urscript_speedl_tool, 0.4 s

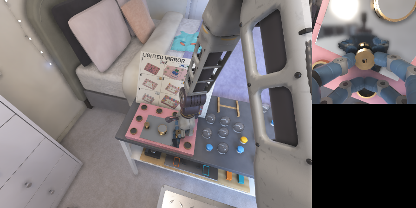R 128 619 346, 0 100 0, -20 0 98, 20, tips 18 -17 146, 18 20 146, -18 6 142, -18 -6 142. Base. Camera 672, 0 76 64, 100 0 0

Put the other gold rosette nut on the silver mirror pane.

speedl(in_tool([0.017, -0.030, 0.000, -0.01, 0.00, 2.09]), a=5)
rq_move(243)
set_thumb([0.000, 0.000, 0.000])
set_index([0.000, 0.000, -0.003])
set_middle([0.000, 0.000, 0.000])
set_ring([0.000, 0.000, 0.000])
set_base([0.000, 0.000, 0.000])
